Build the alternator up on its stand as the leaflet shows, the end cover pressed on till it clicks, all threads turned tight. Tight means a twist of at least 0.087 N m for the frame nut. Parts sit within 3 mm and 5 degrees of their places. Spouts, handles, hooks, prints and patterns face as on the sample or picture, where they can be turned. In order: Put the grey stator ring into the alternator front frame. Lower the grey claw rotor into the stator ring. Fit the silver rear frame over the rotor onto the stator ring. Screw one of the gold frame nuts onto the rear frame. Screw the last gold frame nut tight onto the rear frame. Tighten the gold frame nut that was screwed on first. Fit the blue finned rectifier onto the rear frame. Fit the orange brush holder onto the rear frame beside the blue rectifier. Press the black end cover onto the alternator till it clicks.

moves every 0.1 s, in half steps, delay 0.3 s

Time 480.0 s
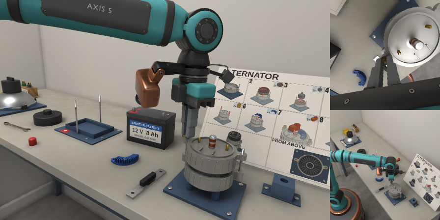C517 R515550365500600500543500410009

R496498499500498500510
R496498499500498500507
hold
hold
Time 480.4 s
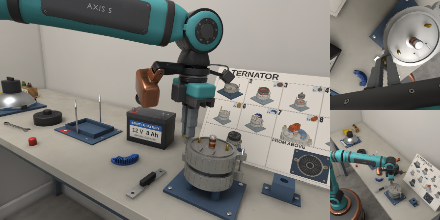C517 R515550365500600500543500410010

R498498502500496500500
R498498502500462500500
R498496500500418500500
R498496500500382500500
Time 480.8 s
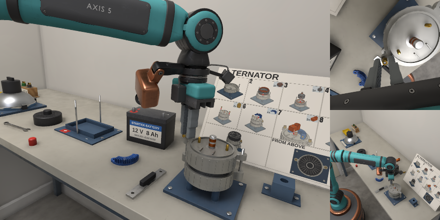C517 R515550365500600500544500410016

R496496499500368500500
R496498499498364500500
R496498499498364500500
R498498500500364500500
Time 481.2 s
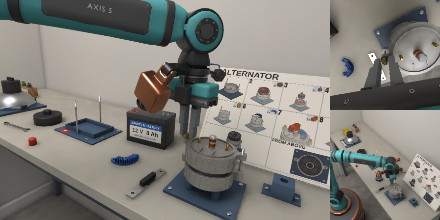C517 R515550365500600500586501450016

R498498502500364500500
R498496500500362498500
R496496501500362498500
R496496499500364498500
